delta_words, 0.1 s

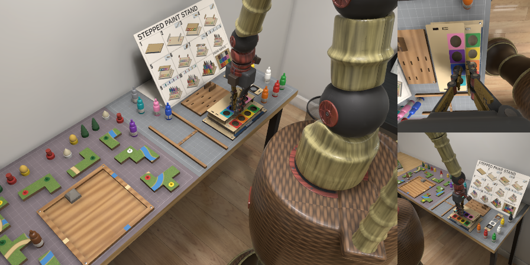R 137 855 950, -1 100 0, 74 0 -67, 10. Base. Camera 1722, 0 72 69, 100 0 0

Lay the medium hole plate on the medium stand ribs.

R down 3 near 1 close 10 B500500500
